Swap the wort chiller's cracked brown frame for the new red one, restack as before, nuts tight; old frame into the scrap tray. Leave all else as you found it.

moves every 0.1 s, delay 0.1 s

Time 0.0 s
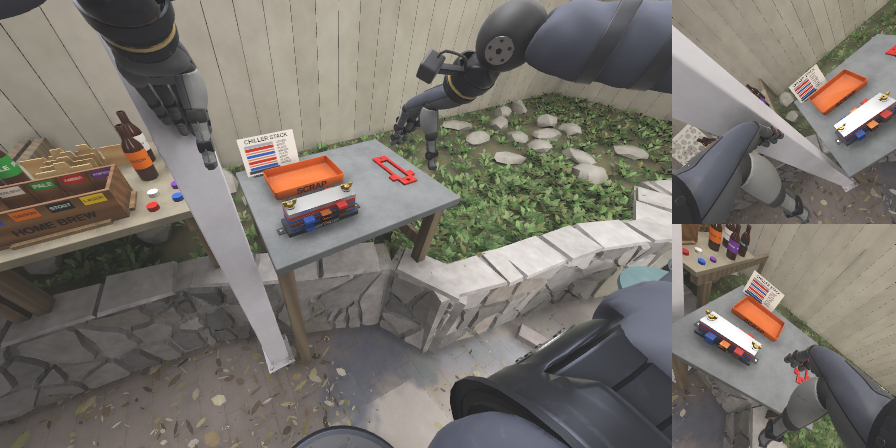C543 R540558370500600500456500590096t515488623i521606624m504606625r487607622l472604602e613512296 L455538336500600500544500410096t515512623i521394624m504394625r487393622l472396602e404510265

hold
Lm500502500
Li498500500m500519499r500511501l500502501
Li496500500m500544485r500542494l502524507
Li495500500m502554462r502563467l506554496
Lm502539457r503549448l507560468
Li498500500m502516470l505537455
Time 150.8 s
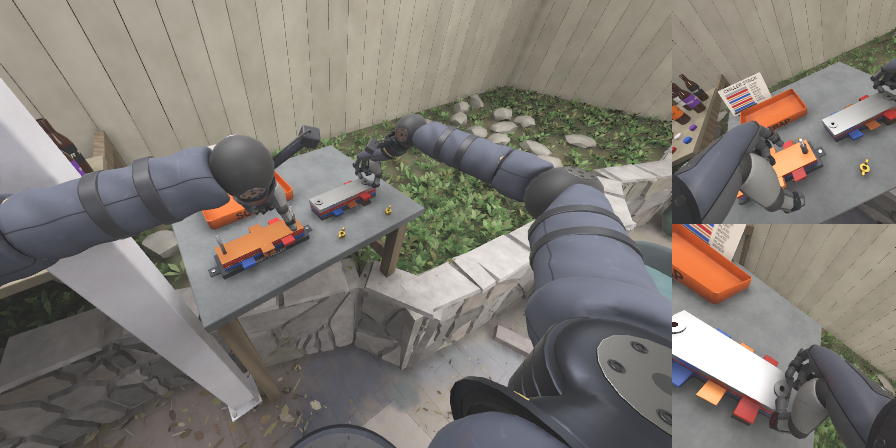C543 R523606412494600499442497582017t517525607i517569608m506544574r490540566l478539559e592559332 L473583349524596517558500418050t515498624i515408626m506457574r490460566l479461559e406545281

R500501499
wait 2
Rt501505500i501495500
hold
Ri501495500
Ri500496500
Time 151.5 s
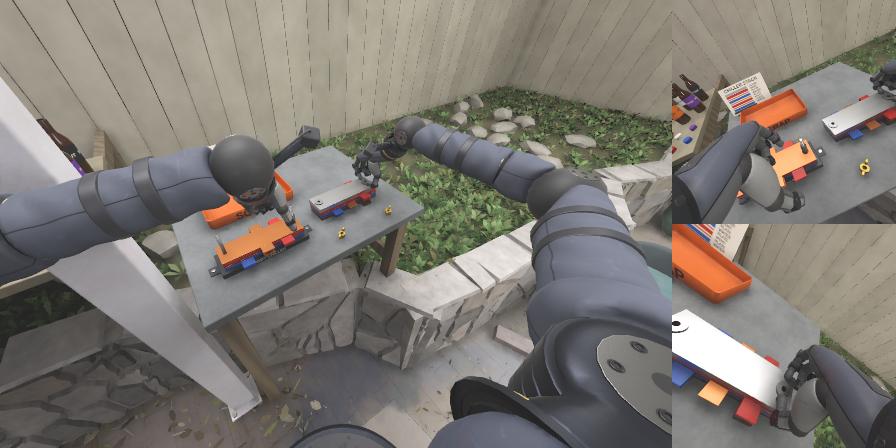C543 R523606412494600500442496582010t517529606i518565608m506544574r490540566l478539559e592559332 L473583349524596517558500418050t515498624i515408626m506457574r490460566l479461559e406545281

Rt500501500
Rt500497500i500499499
Rt500499499i501498498m500500498r500501498l501500499
Rm500500497r500500497l501500498
Rt500502500i500497500m500500497r500500497l501500497
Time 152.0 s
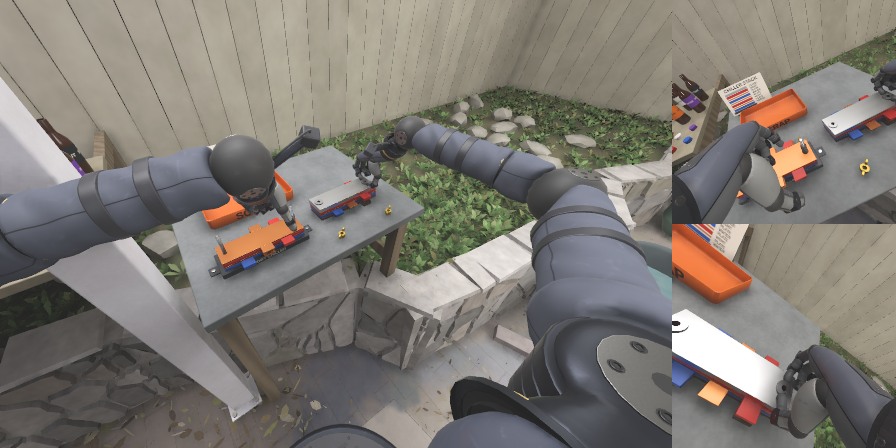C543 R523606412494600500442496582010t518528606i518562607m507544573r490540565l479539559e592559332 L473583349524596517558500418050t515498624i515408626m506457574r490460566l479461559e406545281

Rm500500497r500500497
Rm500500497r500501498l500501498
Rt500501499
Rr500501499
hold
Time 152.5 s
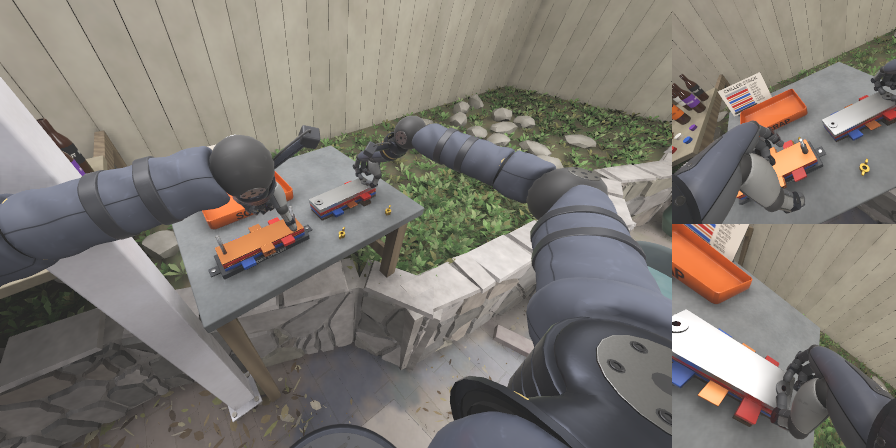C543 R523606412494600500442496582009t518529606i518562608m507544569r490541562l479540555e592559332 L473583349524596517558500418050t515498624i515408626m506457574r490460566l479461559e406545281

R500500500
hold
R501500501
hold
R501500502
R501500501
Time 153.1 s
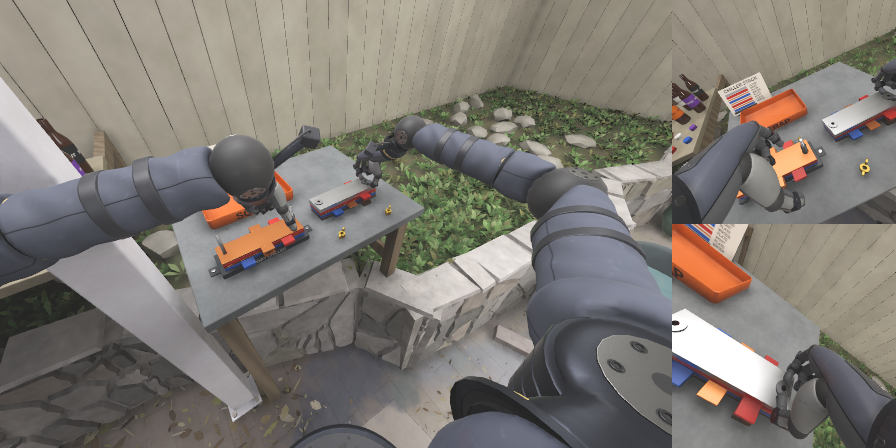C543 R523606412494600500442496582009t518529606i518562608m507544568r490541561l479540555e592559332 L473583349524596517558500418050t515498624i515408626m506457574r490460566l479461559e406545281

hold
hold
R500500500
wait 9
Ri501497498
hold
hold
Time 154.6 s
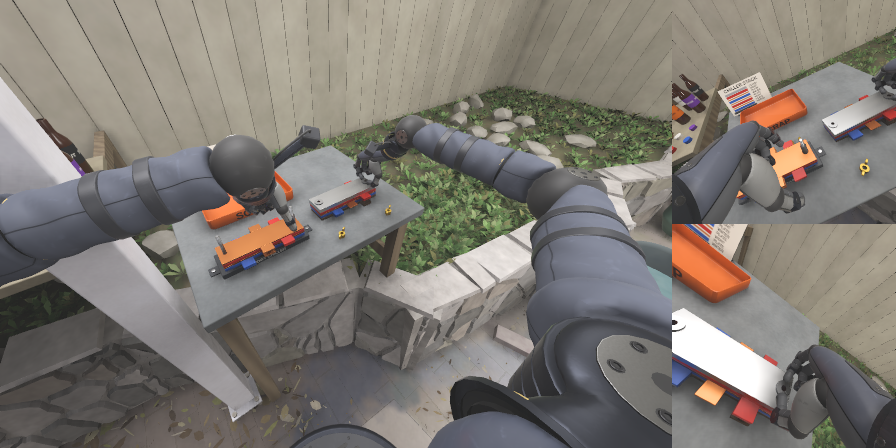C543 R523606412494600500442496582009t518529606i518562608m507544568r490541561l479540555e592559332 L473583349524596517558500418050t515498624i515408626m506457574r490460566l479461559e406545281

hold
hold
Rt499500500i500498499 L503499508t500498500i500502500
Rt499500500i500499500 L508499518t500493500i500506500m500500499r500499498l500500499
Rt500498500i500502500 L514499530500499501500t500498500i500501500m500500501r500499500l501500500
R501500500t500497501i500503500 L517498539t500502500m500500501
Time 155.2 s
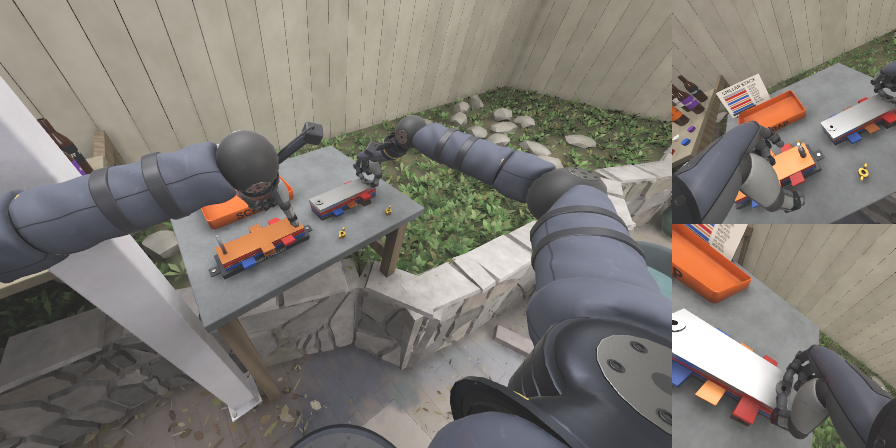C543 R523606412494600500442496582009t517529606i518562608m507544568r490541561l479540555e592559332 L475583355524596517558500419044t515494624i515412626m506457573r490460565l478461559e412545284

Rt500495501i499507500m500500501r500500501 L519497545500499501500r500500501l500500501
Rt500494500i499509500m500500503r500500502l500500502 L520499546500499502500
R500497499t499494500m500500504r500499503l500499503 L519507544e548500514
R500493500t499497500i499503500m500500504r500499503e501496499 L516517539
R500491500500500501500r500500502e501493500 L509527528
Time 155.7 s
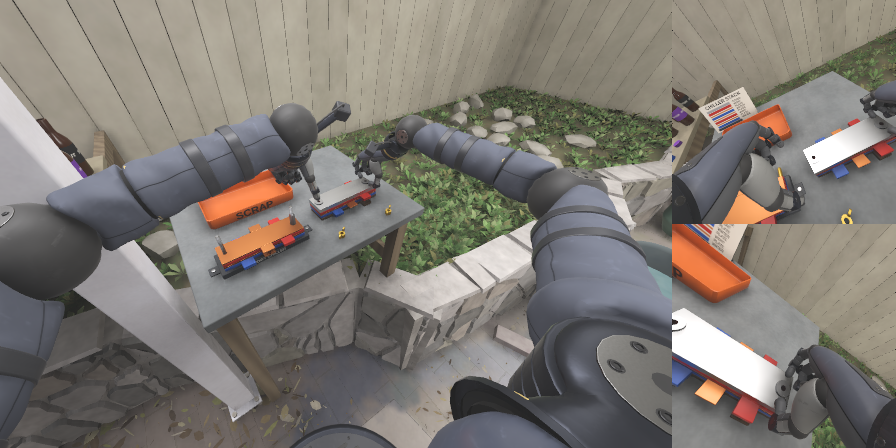C543 R523605412494600500442496582022t517521607i517572608m507544572r490540564l478539558e592558332 L485584378521596516559500419048t515497625i515410626m506457575r490459566l478461560e435546292

R500490500499500502500r500500502l500500501e500494501 L504534516501500501500
R501490501497500503500m500500501e498499502 L501531508
R503490502495499505500 L500521504
R504491502494499506500l501500501 L500511501
R503491502494499506500
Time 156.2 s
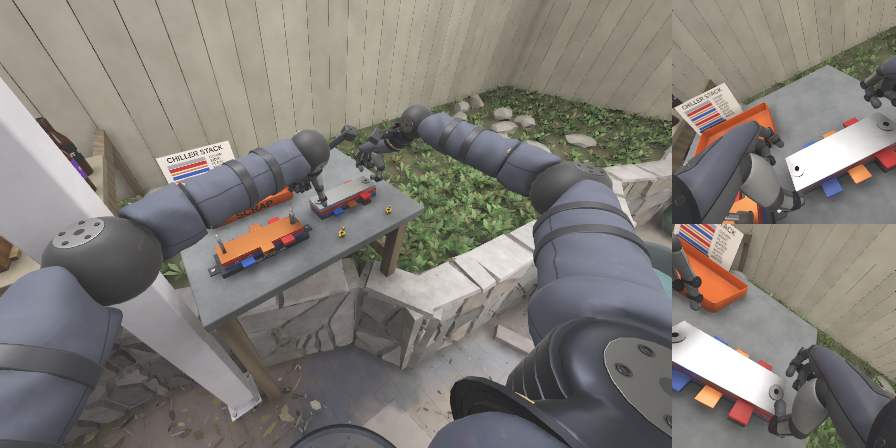C543 R524599412488599495442497581022t516521607i517572608m507544574r490540566l478539559e592557332 L487598385520597516559501419048t515497625i515410626m506457575r490459566l478461560e441553293

R502492501494499506500
R502494501495499505500
L500500500
hold
hold
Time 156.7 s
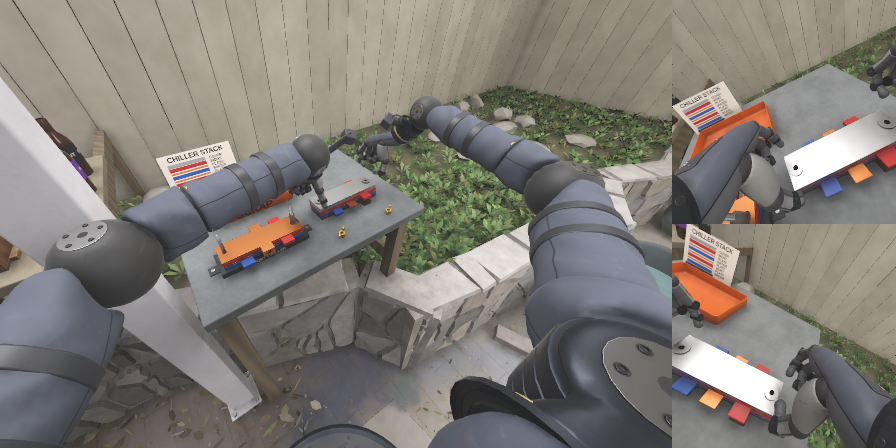C543 R525596413480597487441499581022t516521607i517572608m507544574r490540566l479539560e591557333 L487598385520597517559502419048t515497625i515410626m506457575r490459566l478461560e441553293

hold
Ri500501502
Rt501496508i498508510
Rt501484516i498520516
Rt501474515i499526513
Rt499473507i501519505
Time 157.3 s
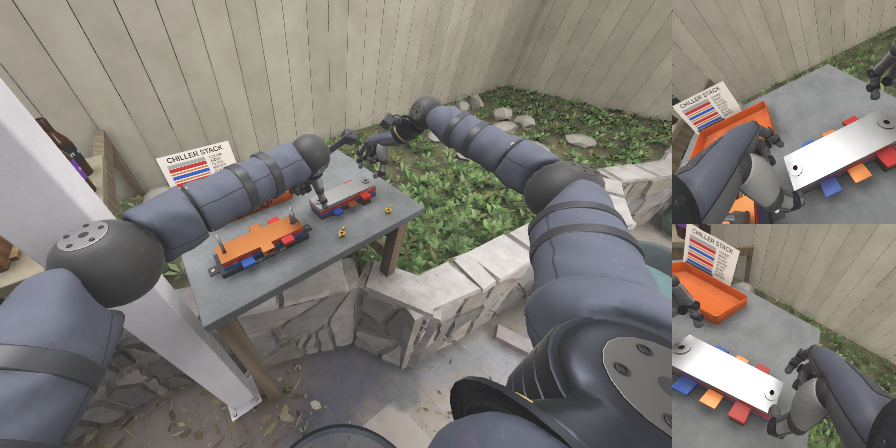C543 R525596413480597487441499581049t517505623i514594625m507544574r490540566l479539560e591557333 L487598385520597517559502419048t515497625i515410626m506457575r490459566l478461560e441553293

Rt499484501i501510500
Rt498494499i501505499
Rt498498499
hold
hold
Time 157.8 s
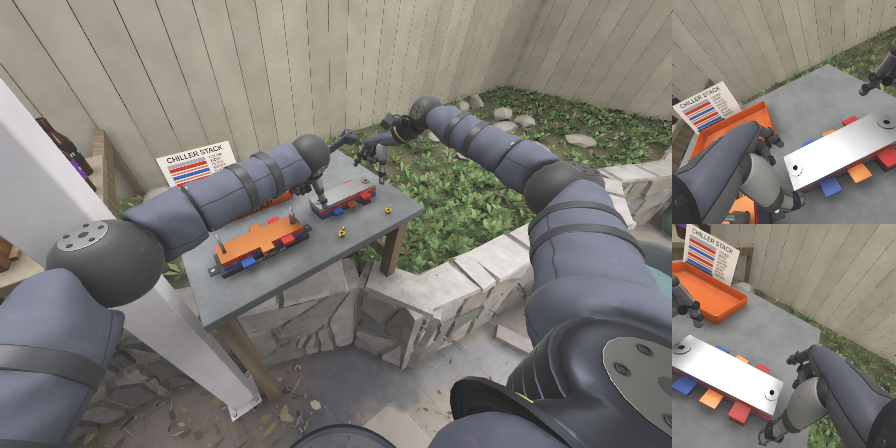C543 R525596413480597487441499581071t515488623i516605624m507544574r490540566l479539560e591557333 L487598385520597517559502419048t515497625i515410626m506457575r490459566l478461560e441553293

Rt500499500
hold
hold
R500500500t500501500i499499500
R501504500t500509501i499491501 L500503500t500498500i501502500
R501509500t500512501i499488501 L500507500500500499500t500491500i501508500m500500498r500500498l501500498
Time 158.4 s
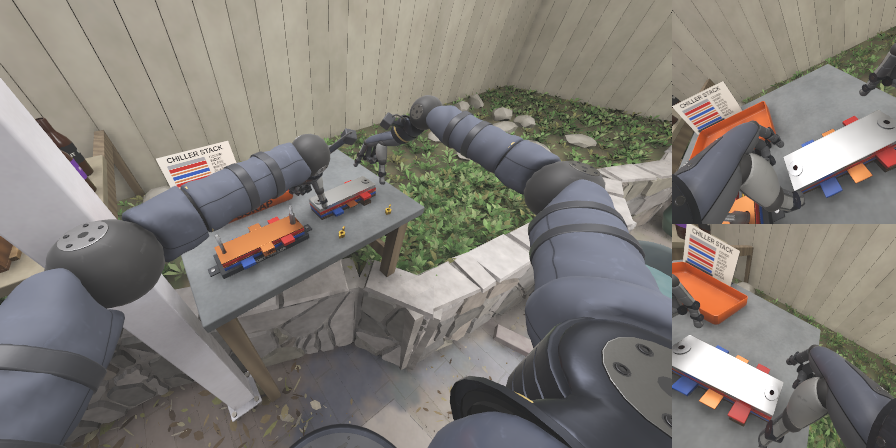C543 R525596413480597487441499581069t515489623i515602625m507544574r490540566l479539560e591557333 L487598385520597517559502419048t515497625i515410626m506457575r490459566l478461560e441553293

R501512500t500515501i500491500 L500511500t500497500i500502500m500500499r500501500l501500500
R501512500t500507500i500495498 L500511501t500490500i500509500m500500498r500500498l500500499
R501512499t500505500i500500499 L500511501501500499500t500503500i500497500m500500501r500500501l500500501
R501512499500501500500t500504500i501500500 L501510500i500496500
R500511500t500502500i500498500 L500509500t500506500
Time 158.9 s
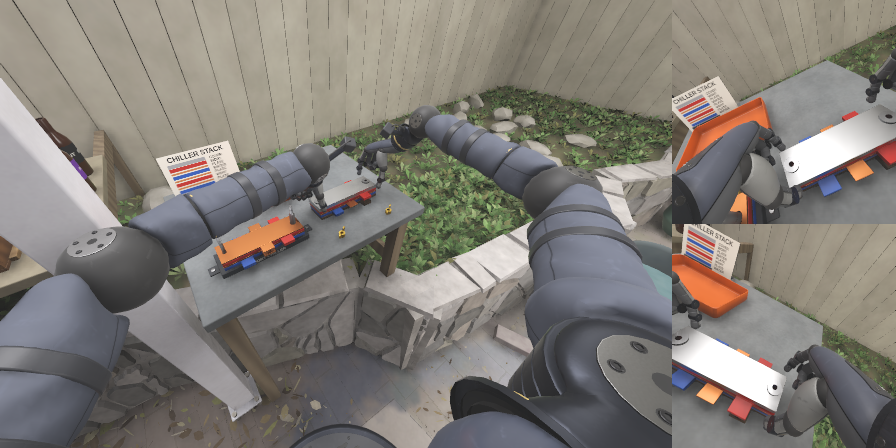C543 R526603413480597487441499581048t515504624i515590625m507544574r490540566l479539560e591560332 L487604385522596517559501419040t515491625i515415626m506457573r490460565l479461559e440557293

R500509500i500498500 L500506500
R500506500 L500505500t500501500
R500504500 L500504500
hold
R500501499
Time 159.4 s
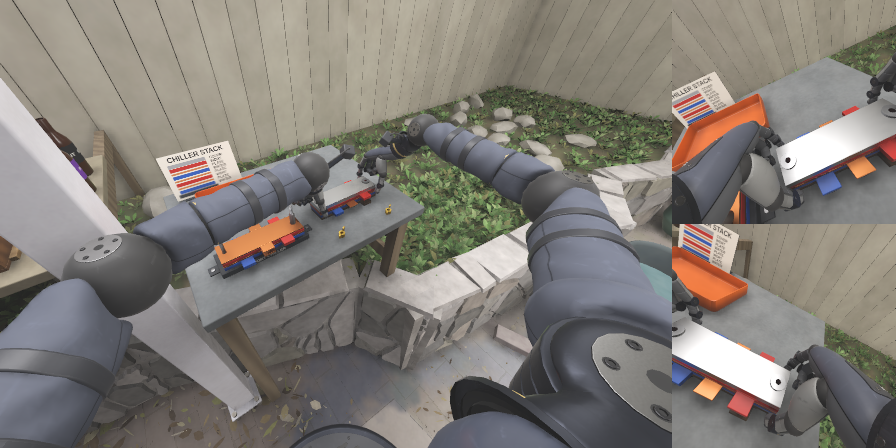C543 R526607413480597487442499581045t515506624i515589625m507544574r490540566l479539560e591561332 L487607386522596517559501419046t515495625i515412626m506457574r490460566l479461560e441558293

hold
hold
Rt500505500i500495500 Lt500497500i500503500
Rt500512500i500488500 Lt500489500i500510500
Rt500512500i500488500 Li500510500
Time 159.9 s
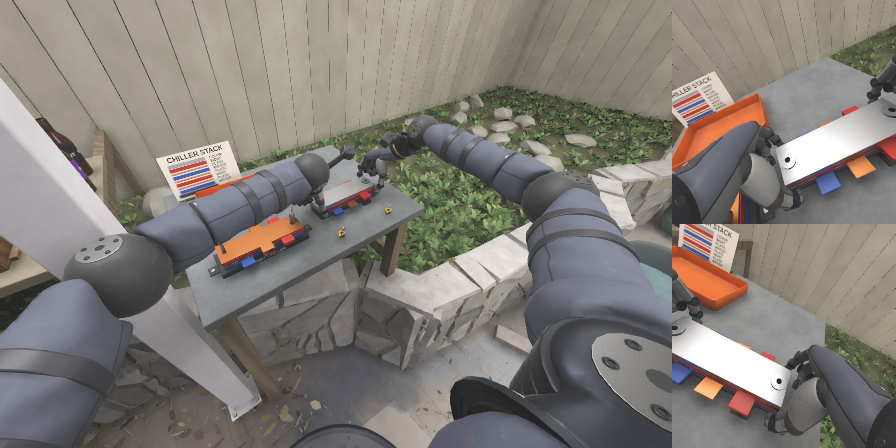C543 R526607413480597487442499581038t515511624i515583625m507544574r490540566l479539560e591561332 L487607386522596517559501419040t515491625i515416626m506457574r490460566l479461560e441558293

Rt500501500i500499500 Lt500490500i500511500
Rt500506500i501494500m500500499r500500499l500500499 Lt500499500i500503500
Rt501513499i502486499m500500497r500500497l500500497 Lt500492499i501509499m500500498r500500498l500500498
Rt501518498i502482498 Lt501484498i502516498m500500497r500500497
Rm500500497r500500497l501500497 Lt501482497i502517497m500500497l501500497
Rt501520497i501480497m500500497r500500497 Lt501479497i501520497m500500497r500500497
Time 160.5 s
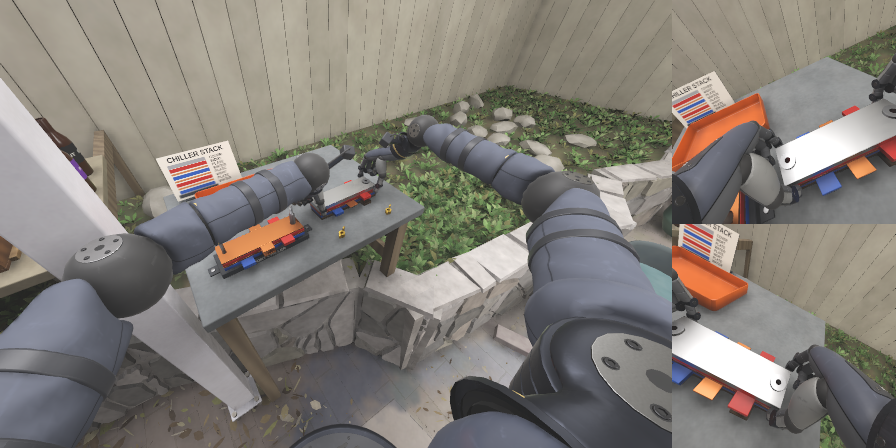C543 R526607413480597487442499581034t515513624i516580626m507544571r490540563l479539557e591561332 L487607386522596517559501419034t515488625i516420626m506457571r490460564l479461558e441558293

Rm500500497r500500497l501501498 Li501520496m500500497r500500497l501500497
Rm500500497r500500497l500500498 Lm500500497r500500497
Rm500500497r500500497l500500498 Lm500500497r500500497l500500498
Lt501480497m500500497r500500497l500500498
Rm500500497r500501498l500501498
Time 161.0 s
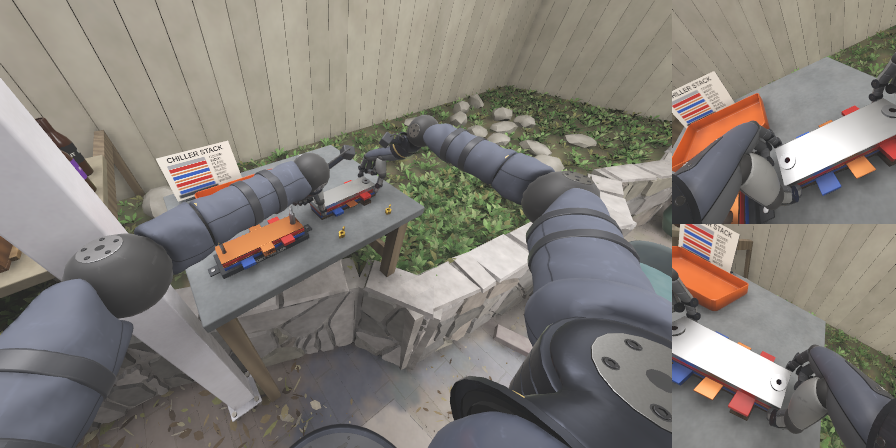C543 R526607413480597487442499581034t515513624i515580626m507544566r491540559l479539553e591561332 L487607386522596517559501419034t515488624i515421625m506457567r491460559l479461554e441558293

Lm500500497r499499498l500499498
hold
Rm500501498r499501499l500501499
R500498500 L500498499m500499499r500499499l500499499
R500497500 L500497499
Rr500501499l500501499 L500497500
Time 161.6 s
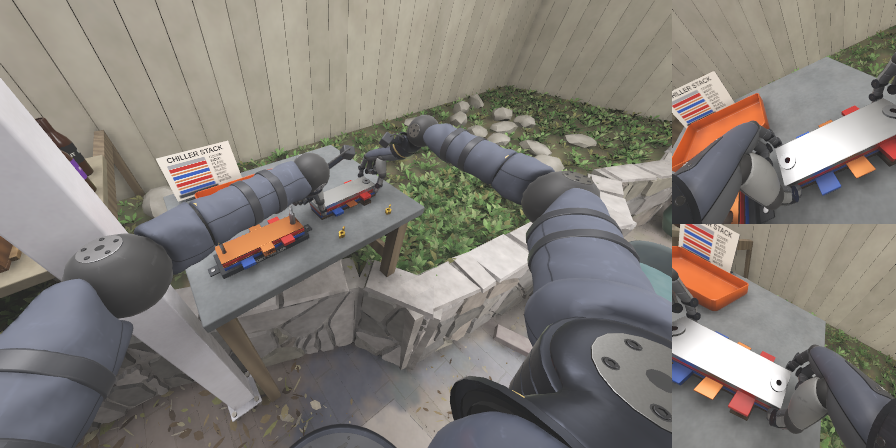C543 R526607413480597487442499581034t515513624i515580626m507545563r490541557l478541551e591561332 L487607385522596517559501419034t515488624i515421625m506456563r490459557l478459552e441558293

R500498500 L500498500m500499499r500498499l500499499
hold
R500499500 L500500499
R500500500 L500501499
hold
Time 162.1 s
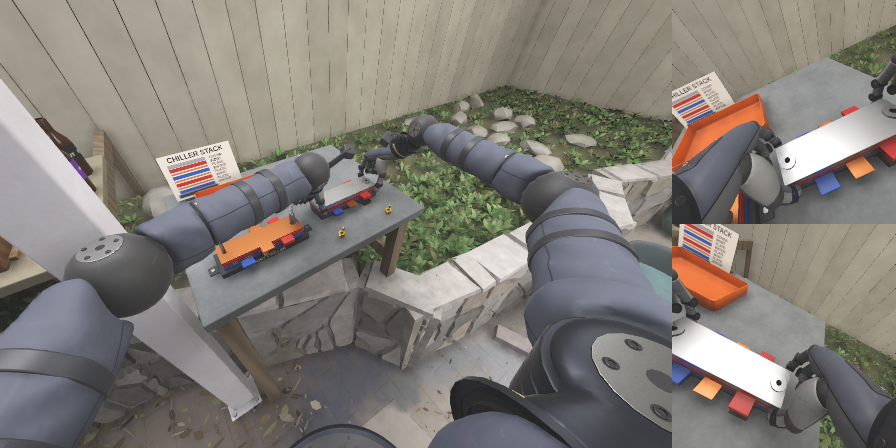C543 R526607413480597487442499581034t515513624i515580626m507545563r490542556l478542551e591561332 L487607386522596517559501419035t515488624i515421625m506455562r490457556l478458551e441558293

hold
L500500500
hold
hold
R500500500
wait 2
Rt501515498i501485498r500501500 Lt500485498i502515498
Rt500505500i500495500 Lt500495500i501505500
Rt500499500i500501500r500499500 Lt500501500i500499500
Rt500498500i500502500r500499500 Lt500502500i500498500
Rt500497500i500503500 Lt500503500i500497500
Rt500496500i500504500 Lt500504500i500496500
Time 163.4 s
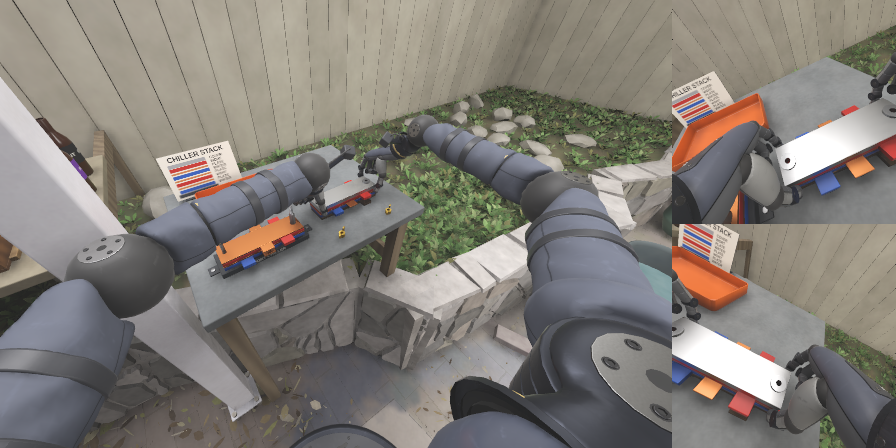C543 R526607413480597487442499581038t514510624i515583626m507545563r490542556l478542551e591561332 L487607386522596517559501419039t515490625i515418625m506455562r490457556l478458551e441558293

Rt500496500i500504500m500499505r500500503l500498504 Lt500504500i500495500m500501505r500502504l500502504
Rm500499506r500499503l500499503 Lt500502500i500497500m500502507r500501504l500501503
Rm500500506r500499507l501498505 Lm500501508r500502507l501502506
Rm500500506l500499502 Lm500500506r500500504l500500503
Rm500500505l500500502 Lm500500504r500500503l500500503
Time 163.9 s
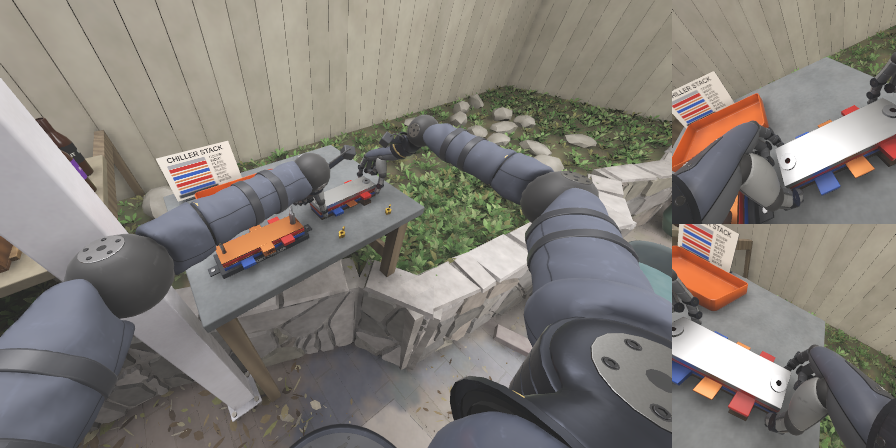C543 R526607413480597487442499581044t515506624i515587626m507544570r490540563l478540556e591561332 L487607386522596517559501419044t515494625i515413625m506456571r490459563l478460556e441558293

Rm500500504r500500502l500500502 Lm500500503r500500502l500500502
R500499499r500500502
R500497499 L499497499r500500502
R499494499r500500501l500500502 L499494499r500500502l501500501
R499493499 L499493499r500501501
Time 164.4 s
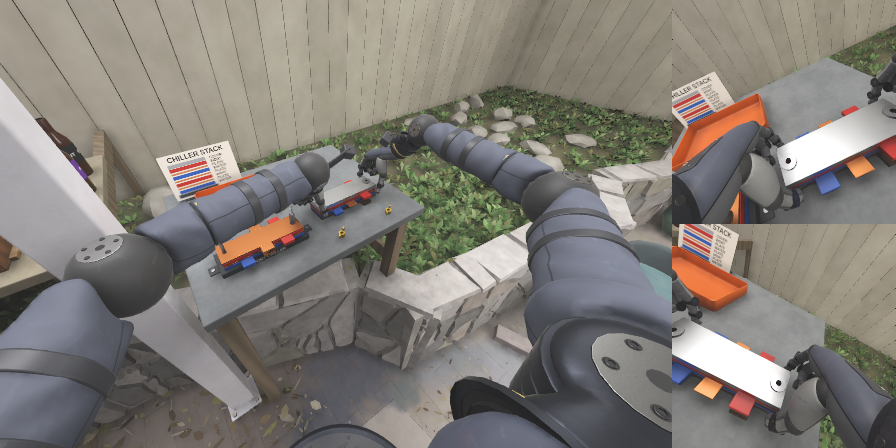C543 R526606413480597487442499581044t514506624i515587626m507544574r490540565l478540558e591561332 L487606386522596517559501419044t515494625i515413625m506456574r490459565l478460558e440558293

R499494499 L500494499l500501501
R499496499l501499501 L500496500l500501501
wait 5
R499499500
hold
hold
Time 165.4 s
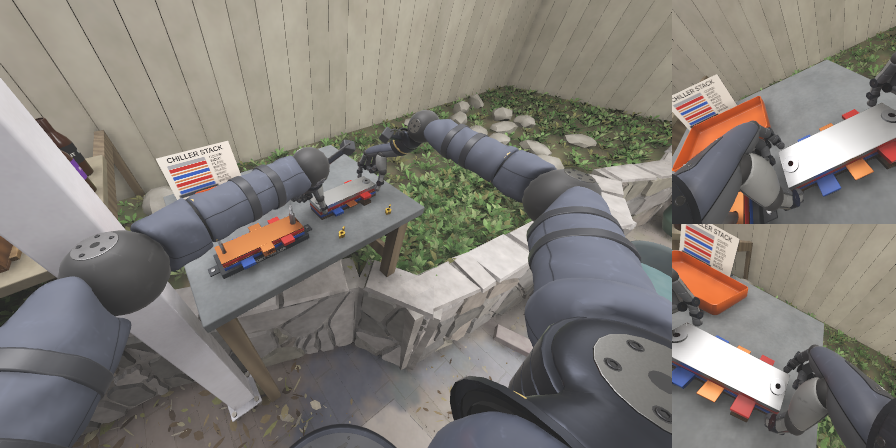C543 R525604413480597487442499581044t514506624i515587626m507544574r490540566l479539560e591560332 L487604386522596517559501419044t515494625i515413625m506456574r490460566l479461560e440557293

hold
Rt500507500i500493500 Lt500493500i500508500
Rt500511500i500489500 Lt500489500i500512500
Rt500511500i500489500 Lt500490500
Rt501500500i501499500 Lt500500499i500502500
Rt501506499i501494499m500500498r500500499l500501498 Lt500495499i501507499m500500499r500500499l500500499
Rt501512499i502488499m500500497r500500497l501500497 Lt501489499i502513498m500500497r500500497l501500497
Rt500513499i501487499m500500497l501500497 Lt501485499i502514498
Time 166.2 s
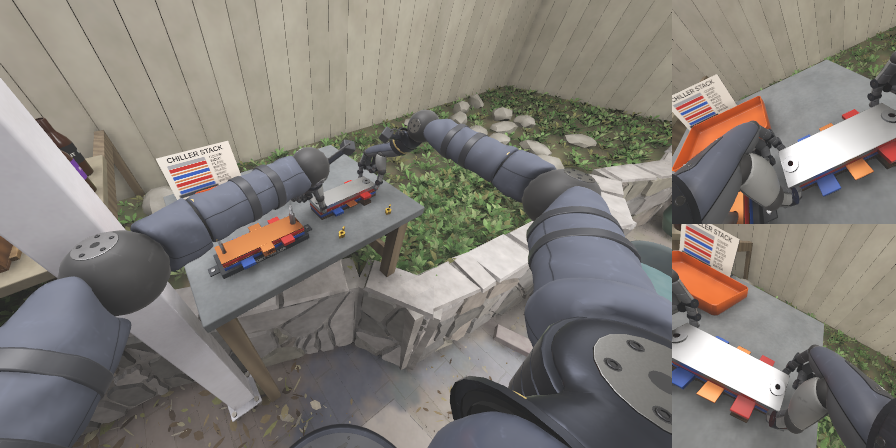C543 R525604413480597487442499581035t515512624i515581625m507544573r490540565l479539559e591560332 L487604386522596517559501419036t515489624i515421625m506456573r490460565l478461559e440557293

Rt501516498i501485498m500500497r500500497l501500497 Lt501483498i501515498m500500497r500500497l501499497
Ri501484498m500500497r500500497 Lm500500497r500500497l501499497
Rm500500497l500500498 Lm500500497r500500497
Rm500500497r500500497l500500498 Lt501485499m500500497r500500497l500500498
hold
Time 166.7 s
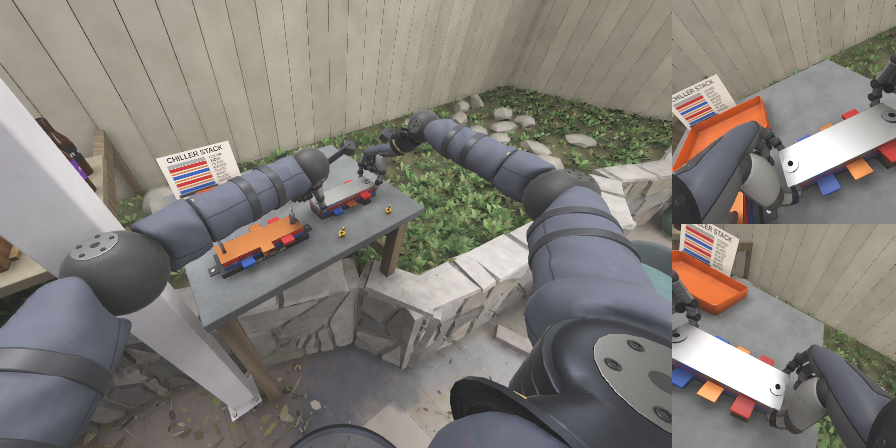C543 R525604413480597487442499581034t515513624i515580626m507544568r491540561l479539555e591560332 L487604386522596517559501419035t515488624i515421625m506456568r490460560l479460554e440557293

Rm500500497r499501497l500501498 Lt501484499m500500497r500499497l500500498
R500498500 L500498500
R501497500m500500497 L500497500i502515498m500500497l500499498
R501497500m500501498r500501499l500501499 L501497500
R501498500 L501498500t501484498m500499498r499499499l500499499
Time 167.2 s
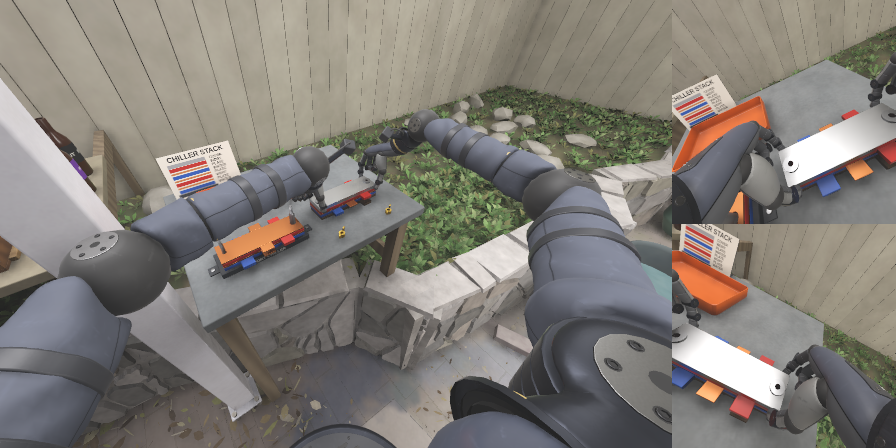C543 R526604413480597487442499581034t515513624i515580626m507544563r490541557l479541552e591560332 L487604386522596517559501419035t515488625i515421625m506456564r491459557l479459551e441557293

R501499500 L501499500
R500500500r500501499l500501499 L500501500
Lr500498499l500499500
R500500499
R500500499
L500500499
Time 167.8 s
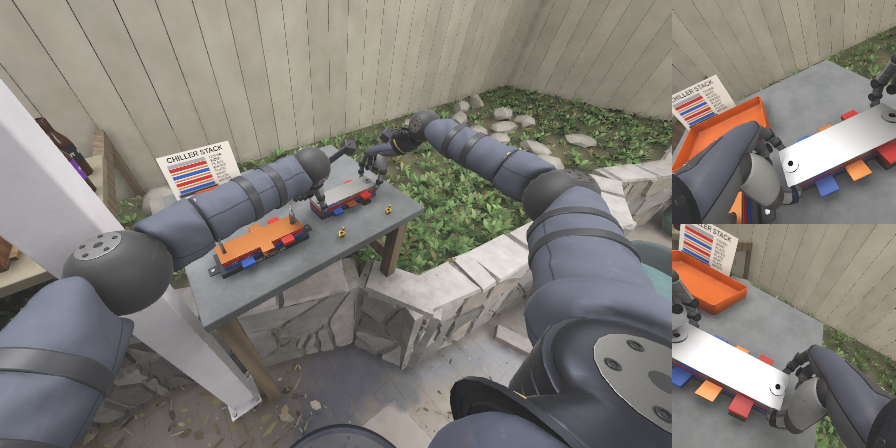C543 R526604413480597487442499581035t515513624i515580626m507545563r490542556l478542551e591560332 L488604386522596517559501419035t515488624i515421625m506455563r490457556l478458551e441557293

hold
hold
hold
R500499500 L499499500
hold
hold
hold
L500500500
hold
hold
L500499500
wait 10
L499499499t502485498
hold
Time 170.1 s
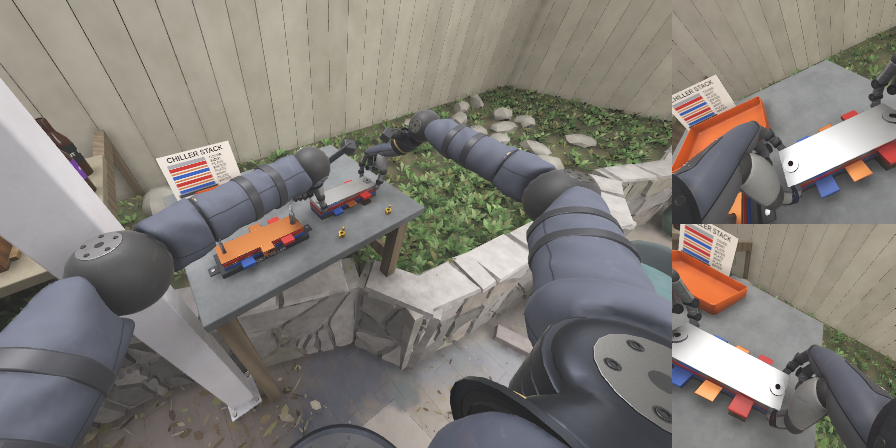C543 R526604413480597487442499581035t515513624i515580626m507545563r490542556l478542551e591560332 L487604386522596517559501419035t515488624i515421625m506455563r490457556l478458551e441557293

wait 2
Rt500508499i501492499 L500499499t501492499i500508499
Rt499500500i500499500 Lt500500501i500500501
Rt500499500i500502500 Lt500501500i500498500
Rt500498500i500503500 Lt500502500i500497500
R499500500t500497500i500503500 Lt500503500i500497500
Rt500495500i500505500m500499503r500499502l500499501 Lt500505500i500494500m500501503r500501502l500501501
Rt500496500m500499507r500497503l501497503 Lt500503500m500501506r500504503l501502505
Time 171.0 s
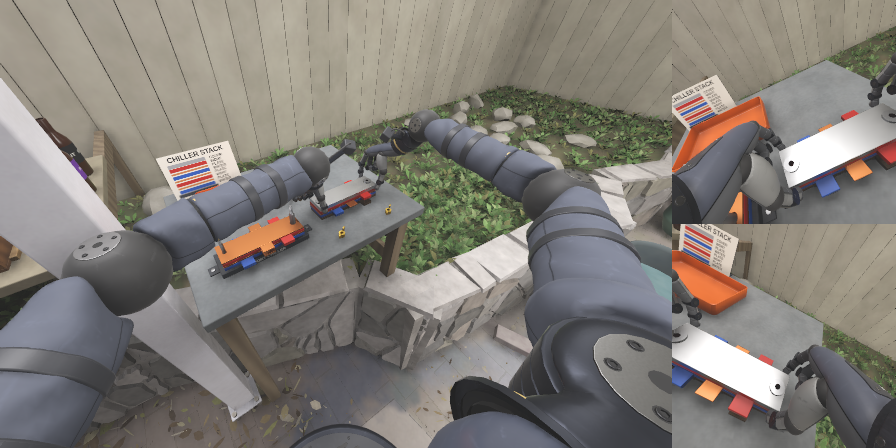C543 R526604413480597487442499581040t515509624i515584626m507545563r490542556l478542551e591560332 L487604386522596517559501419041t515492625i515417626m506455563r490457556l478458551e441557293

Rm500498507r500499506l500499504 Lt500501500m500500506r500501505l500501503
Rm500500506r500500504l500499503 Lm500500506r500501503l501502503
Rm500500504r500499503l500501504 Lm500500505r500499505l501502503
Rm500500503r500500502l501499504 Lm500500504
Rt500501500r500500502l501499504 Lr500499503l500500502
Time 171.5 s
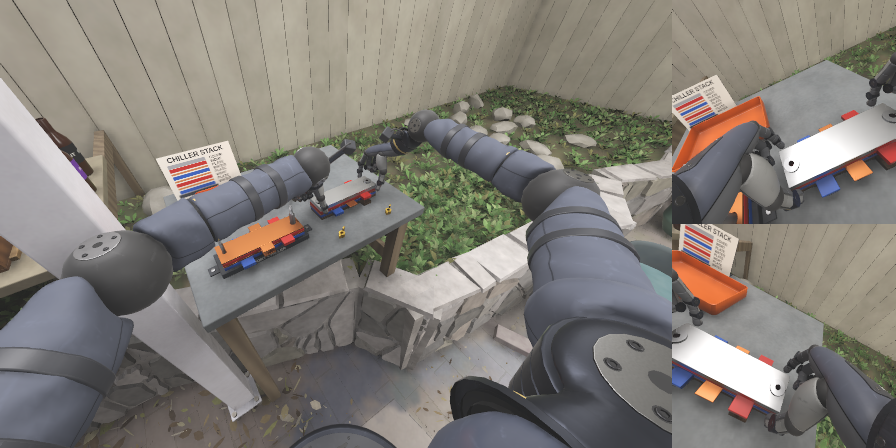C543 R526604413480597487442499581045t515506624i515587626m507543573r490540562l478540556e591560332 L487604386522596517559501419045t515494625i515413626m506456572r490459563l479461557e441557293

R501502500500500501500r500500502 L500502500r500500502l500500502
R501507500499500502500r500500502 L500507499m500500501e499500499
R501511500498500502500r500500502 L499511499501500499500l500500501
R500512499498500503500 L499512499r500501501
R500510499 L499511499
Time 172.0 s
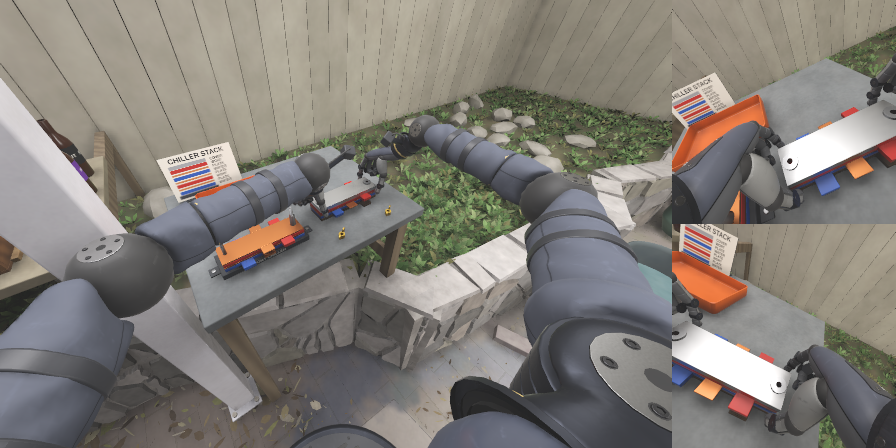C543 R526608413478596485442499581044t515506624i515587626m507543574r490540566l479539560e591563332 L487609386523596518559501419045t515494625i515413626m506456574r490459565l479462559e440560293

R501508500499500501500 L500507499
R500504500 L500504499500501499500
L500501500
L500500500500500500500
hold
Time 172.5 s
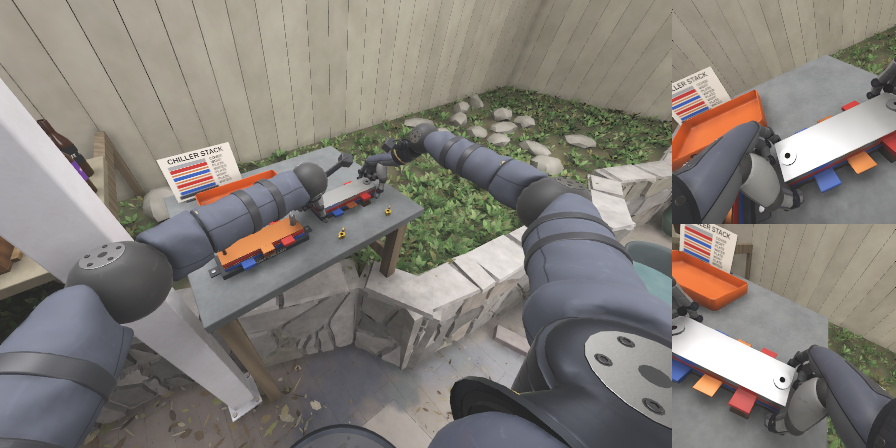C543 R526611413476596484442499581044t515506624i515587626m507543574r490540566l479539560e591564332 L487611386524595518559501419045t515494625i515413626m506456574r490460566l478462559e440561293

hold
hold
Rt500508500i500493500 Lt500493500i500508500
Rt500512500i500489500 Lt500489500i500511500
Rt500511500i500489500 Lt500489500i500511500
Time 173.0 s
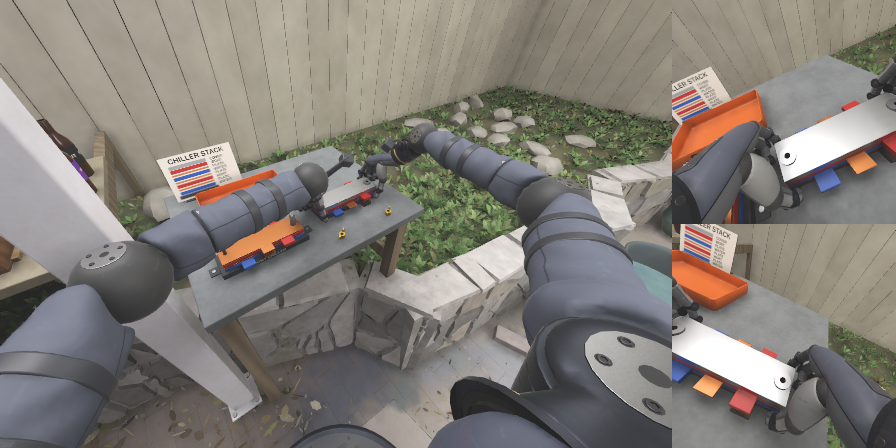C543 R526611413476596484442499581036t515512624i515582626m507543574r490540566l479539560e591564332 L487611386523596518559501419036t515489625i515418626m506456574r490460566l478461559e440561293

Rt500502500i500499500 Lt500501500i500501500
Rt501509499i502492499m500500498r500501498l500500498 Lt500495499i501507499m500500499r500500499
Rt501516498i502484498m500500497r500500497 Lt501487498i502515498m500500497r500500497l501499498
Rt501518498i502483498m500500497l501500497 Lt501482498i502519497l501499497
Rt501520497i501481497m500500497r500500497 Lm500500497r500500497
Rm500500497r500500497l501501497 Lt501480498i502520497m500500497r500500497l501500498
Rt501520497m500500497r500500497 Lt501480497m500500497r500500497l500500498
